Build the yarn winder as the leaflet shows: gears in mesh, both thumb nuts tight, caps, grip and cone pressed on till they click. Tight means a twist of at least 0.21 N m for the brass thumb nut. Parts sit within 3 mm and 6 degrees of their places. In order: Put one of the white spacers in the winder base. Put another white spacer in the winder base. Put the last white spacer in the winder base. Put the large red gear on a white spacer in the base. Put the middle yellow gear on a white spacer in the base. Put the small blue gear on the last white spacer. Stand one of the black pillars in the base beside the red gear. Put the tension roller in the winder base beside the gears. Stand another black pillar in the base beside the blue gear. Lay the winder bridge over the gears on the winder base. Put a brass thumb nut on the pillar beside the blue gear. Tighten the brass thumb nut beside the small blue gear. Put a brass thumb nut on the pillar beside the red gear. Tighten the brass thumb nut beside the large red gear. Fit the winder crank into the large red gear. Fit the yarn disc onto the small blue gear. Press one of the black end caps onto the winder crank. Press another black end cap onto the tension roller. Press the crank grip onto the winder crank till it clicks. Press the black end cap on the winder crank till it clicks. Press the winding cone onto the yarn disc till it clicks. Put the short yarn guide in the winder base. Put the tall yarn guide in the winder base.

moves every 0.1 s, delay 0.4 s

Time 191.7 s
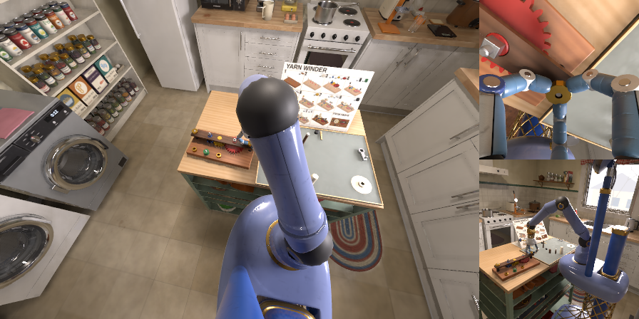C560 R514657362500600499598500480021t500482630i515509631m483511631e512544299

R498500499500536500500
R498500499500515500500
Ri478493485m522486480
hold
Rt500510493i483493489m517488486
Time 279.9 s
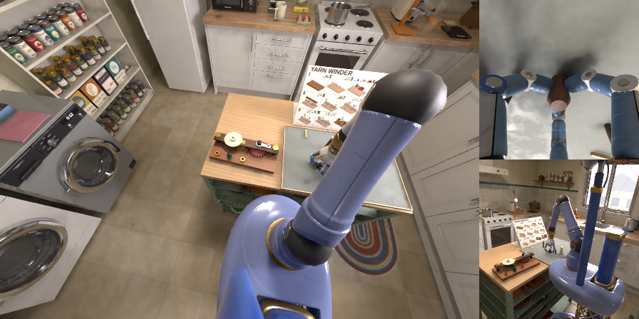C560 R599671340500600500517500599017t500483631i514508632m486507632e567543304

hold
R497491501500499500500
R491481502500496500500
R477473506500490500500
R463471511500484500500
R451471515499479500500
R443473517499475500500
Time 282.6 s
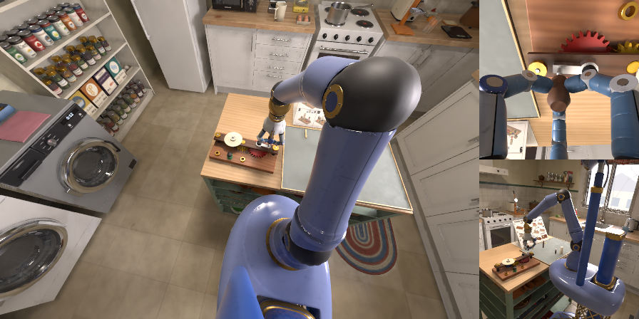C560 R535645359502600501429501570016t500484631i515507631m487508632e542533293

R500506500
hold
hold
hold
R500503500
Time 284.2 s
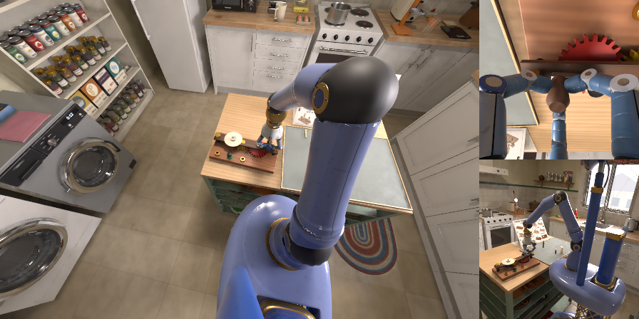C560 R535653359503600502429501571017t500483631i515507630m487508631e541535298

R500496499
R500496499
hold
hold
hold
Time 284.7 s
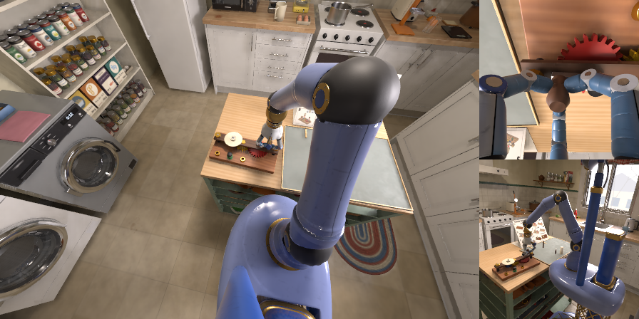C560 R535652359503600501429501571016t500483631i515507631m487508631e541535297

R500493500
R500488500
R500486500
R500488500
R500491500i478488481
hold
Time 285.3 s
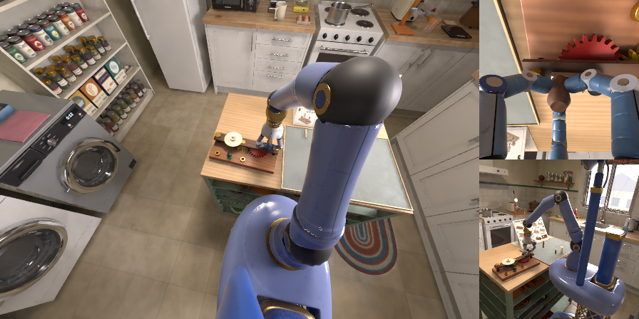C560 R535651358504600501429502571016t500484631i515507631m487508631e541535296

hold
hold
hold
hold
R501505500500500501500
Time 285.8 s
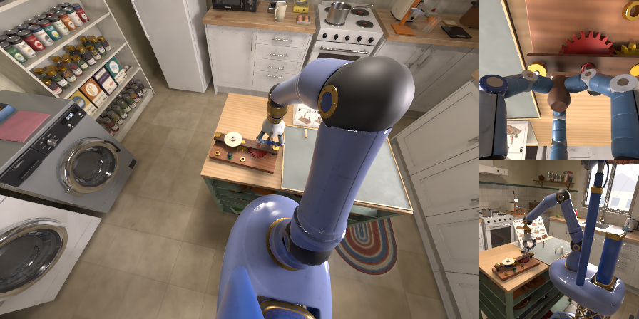C560 R535646358503600501429501571016t500484631i515508631m487508632e541533294

R501510500
R501513500501500501500
R500512499
R500508499
hold
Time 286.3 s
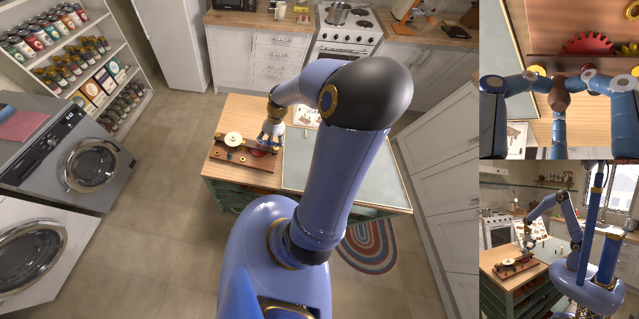C560 R536647358503600501429501571016t500484631i515508631m487508632e541533294

hold
hold
R500502500
R500504500
R500505500
R500506500
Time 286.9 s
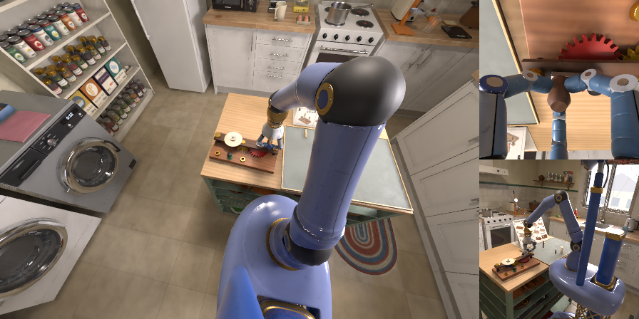C560 R536651358502600502429500571016t500484631i515507631m487508632e541535296

R500507500
R500509500
hold
Ri479489484
hold
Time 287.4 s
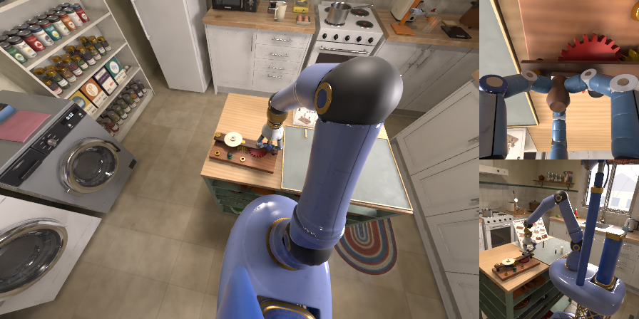C560 R535653359502600502429500571016t500484631i515507630m487508631e541535297

hold
R500505500
R500502500
R500498500
R500496500
R500496500
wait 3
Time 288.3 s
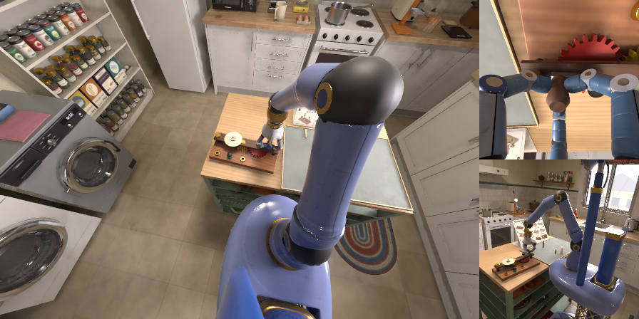C560 R536652358502600502429500571016t500483631i515507631m487508631e541535297

R500494499
R500489499i478489482
R500486500
R500488500
R500492500
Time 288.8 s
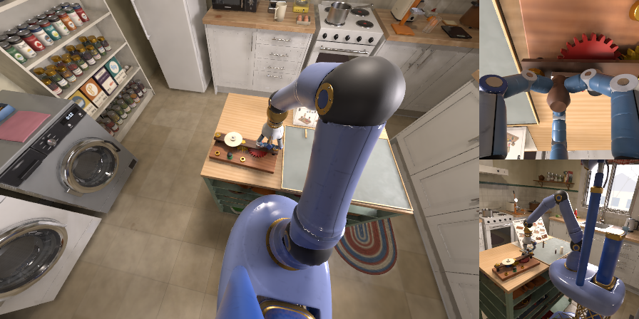C560 R535652358502600502429500571016t500483631i515507631m487508631e541535296

hold
hold
hold
R500505500499500499500
R500511500
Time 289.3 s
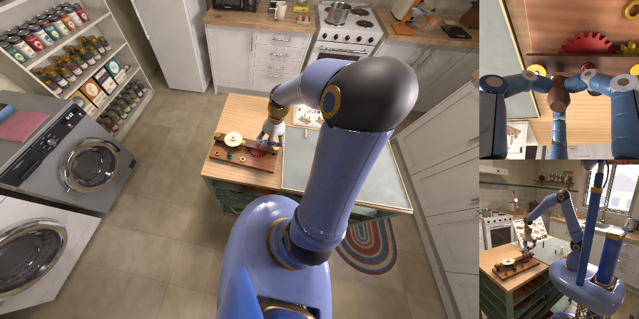C560 R535646358502600502429500571016t500483631i515507631m487508631e542533293

R500513501499500499500
R500512500
R500508500
hold
hold
hold
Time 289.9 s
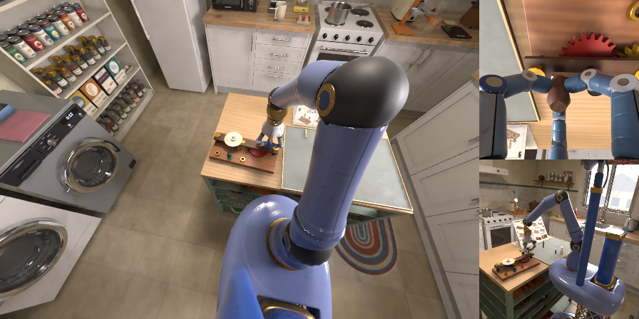C560 R535650358503600501429502570016t500483631i515507631m487508631e541534296

R500502500
R500505500
R500506500
R500507499
R500509500
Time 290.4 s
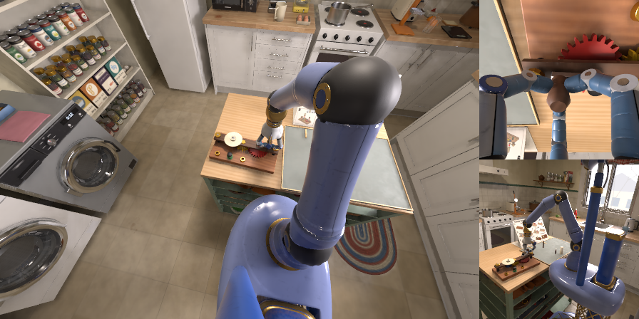C560 R535652358503600501429502570016t500483631i515507631m487508631e541535297

R500511500
hold
Ri479489484m521488483
hold
hold
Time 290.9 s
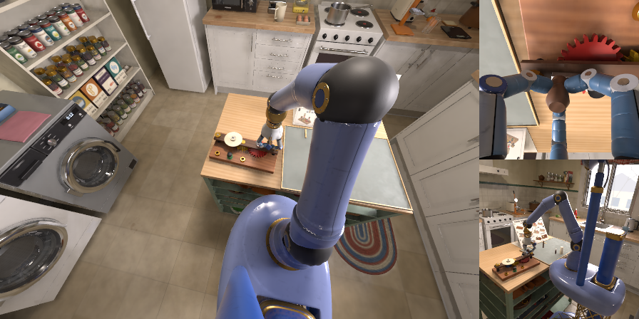C560 R535653359503600501429501570017t500483631i515507630m487508631e541536298

R500507499
R500503499
R500499499
R500496499
R500496500
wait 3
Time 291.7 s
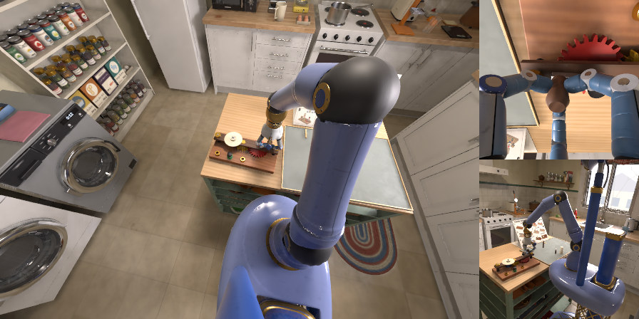C560 R535652358503600501429501571016t500483631i515507630m487507631e541535297

R500494500
R500489500
R500487499
R500488499
R500492500
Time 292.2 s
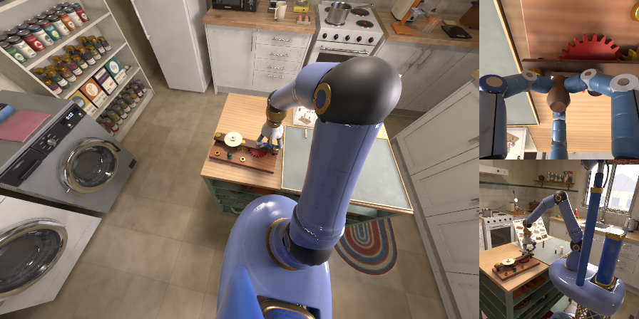C560 R535652358503600501429502571016t500483631i515507630m487508631e541535297

hold
hold
hold
R500502501
R500504502
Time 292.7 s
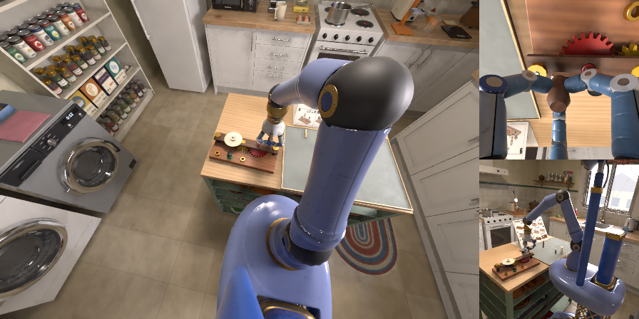C560 R535646358503600501429502570016t500483631i515507630m487508631e541533294

R500506502
R500507500
R500507499
R500506500
R500504500
Ri478489482m521488481
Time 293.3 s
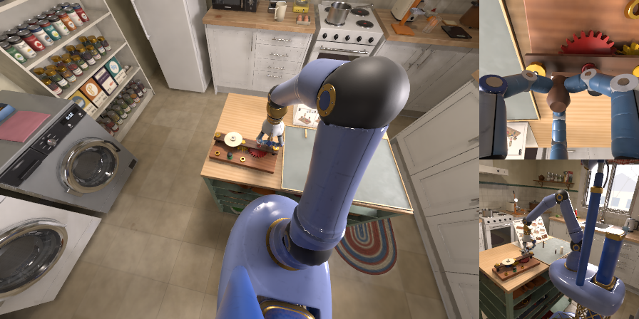C560 R535648359503600501429502570016t500483631i515507630m487508631e541534295

hold
R500499500
R500500500
R500503500
R500506500
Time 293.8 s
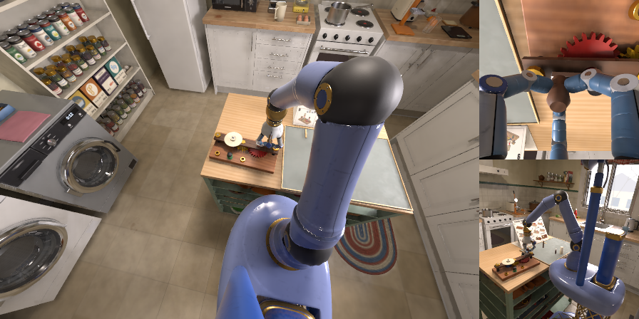C560 R535651359503600501429502570016t500483631i515507630m487508631e541535297

hold
R500502500t500512492i483491487m517490486
Rt500504497i493497496m506496496
Rt500499500i500500501m500500501
Rt500499500i501501500m499501500
Rt500498500i501501500m499501500
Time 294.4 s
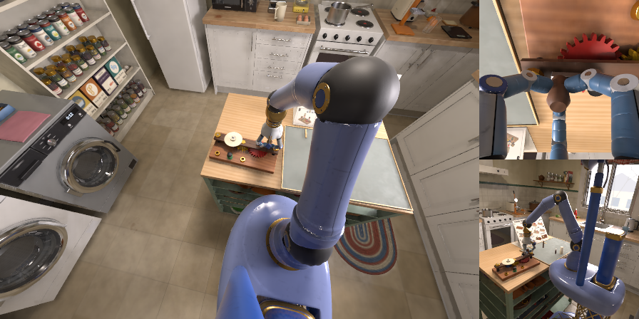C560 R535652359503600501429502570016t500483631i515507630m487508631e541535298

Rt500498499i502501499m498501499
Rt500496500i503502500m497502500
Rt500497500i503502500m497502500
Ri501501500
Ri501501500m498502500
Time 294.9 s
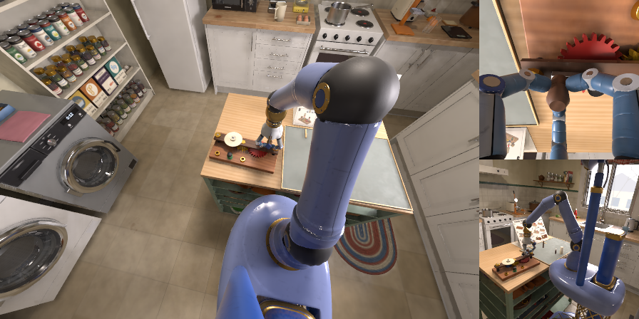C560 R535652359503600501429502570020t500481632i517508631m485508632e541535298

Rt500499501i501501501m498501500
Ri501502502m498501501
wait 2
R500490500
R500481500t500501500i499500500
R500479500500500501500
R499481501499501502500
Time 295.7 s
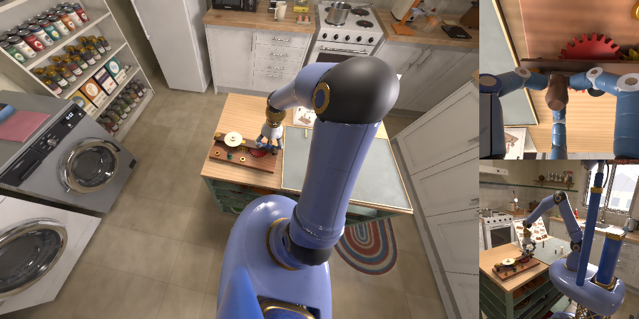C560 R535652359503600501429502570030t500477632i520511632m480511632e541535298

R495484502499504503500
R491487502499509502500
R482492504500517501500
R476496506500523501500
R479500506500521500500
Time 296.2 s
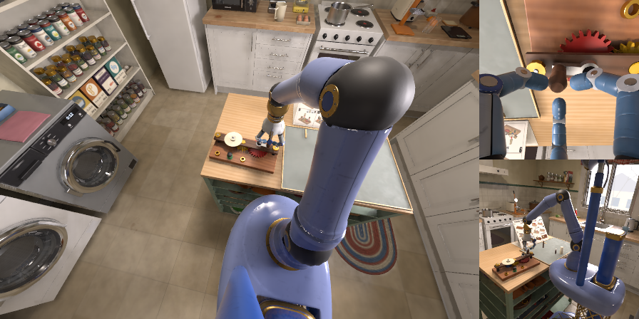C560 R535644359502600501429501571030t500477632i519512633m480512633e542533294

R486503503500514500500
R493503502500507500500
hold
R500500500
hold
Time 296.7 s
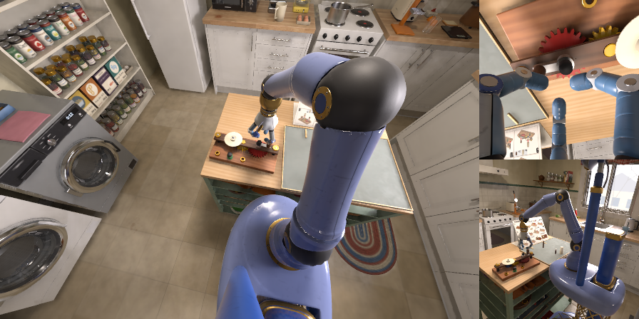C560 R526641361500600500453500588029t500477632i519512633m480512633e539534294

R500501500
R500506500
R500513500
R500520500
R500524500
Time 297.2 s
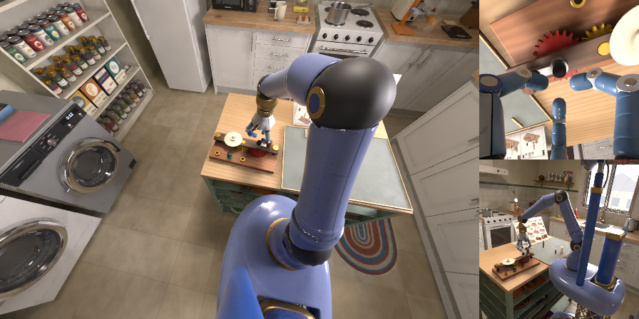C560 R524642362500600500458500591029t500477632i519512633m480512633e538534295

R500521500
R500514500
R500507500
hold
hold
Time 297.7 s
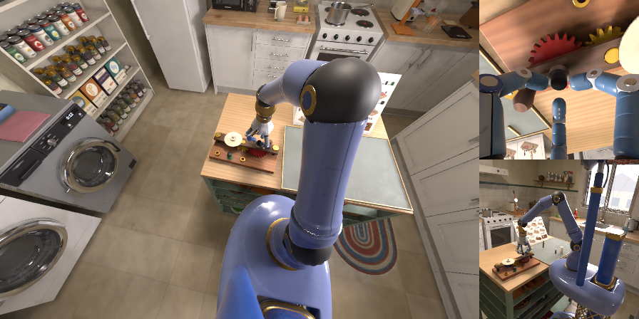C560 R524651361500600499458501591029t500477632i519512633m480512633e537536299

Rt500502500i498498500m502499500
Rt500505500i496497500m504497500
Ri496497500m504497500
Rt500504500i495497500m504497500
Rt500503500i495498500m505498500
Rt500499500i499500500m501500500
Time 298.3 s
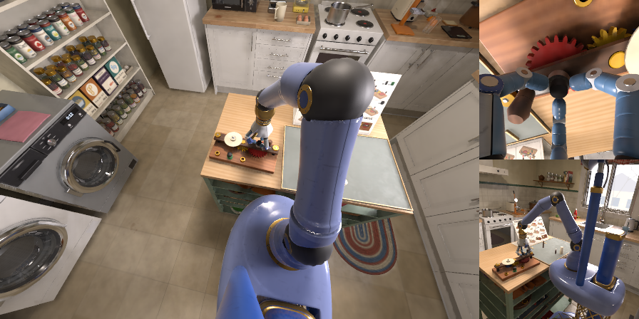C560 R524653362500600500458500591027t500479632i518511633m481511633e536538301

Rt500505496i491495493m509495493
Rt500512491i483490485m517490485
Rt500517488i478487479m523487480
Ri479488481m522488481
Ri479488482
Rm521488482
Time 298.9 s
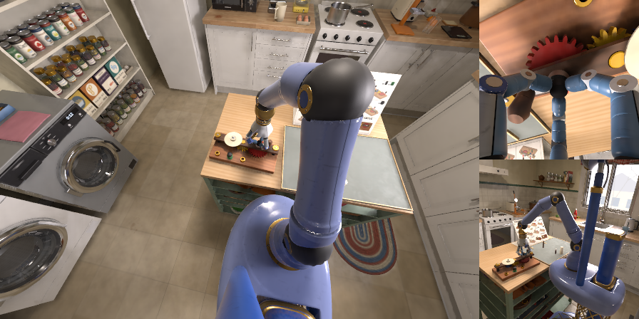C560 R524653362500600500458500591018t500482632i514508633m485508633e536538301

hold
hold
R500502500
R500505500
R501506500
R500508500
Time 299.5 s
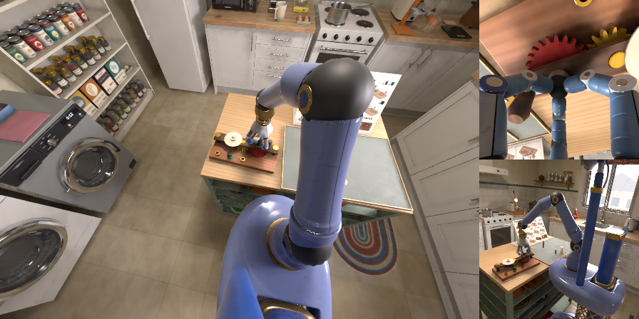C560 R524653362500600500458500591016t500484631i514507631m486508632e536538301

R500507500
R500507500
hold
hold
R500504500
